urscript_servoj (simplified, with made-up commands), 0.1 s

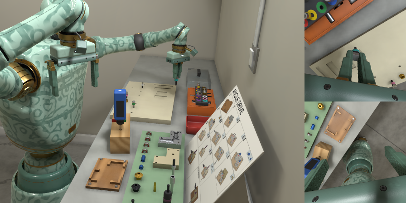R joints 154 64 -99 112 -118 152 -157, 378 -316 312, 1 0 -100, -53 -85 0, 110. L joints 99 59 -67 94 145 -142 55, 525 366 148, -1 0 -100, -57 -82 1, 11. Torso joints 224. Base. Camera 807 -1031 631, -25 88 -40, 96 29 4
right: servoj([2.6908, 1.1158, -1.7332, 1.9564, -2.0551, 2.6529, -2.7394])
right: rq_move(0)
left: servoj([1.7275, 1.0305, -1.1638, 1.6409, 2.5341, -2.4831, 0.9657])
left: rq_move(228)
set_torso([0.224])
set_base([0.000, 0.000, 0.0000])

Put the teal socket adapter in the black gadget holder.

right: servoj([2.6896, 1.1165, -1.7330, 1.9560, -2.0543, 2.6523, -2.7392])
left: servoj([1.7630, 0.8482, -1.1796, 1.3905, 2.4370, -2.4759, 0.8816])
left: rq_move(255)
set_base([0.000, 0.000, 0.0002])
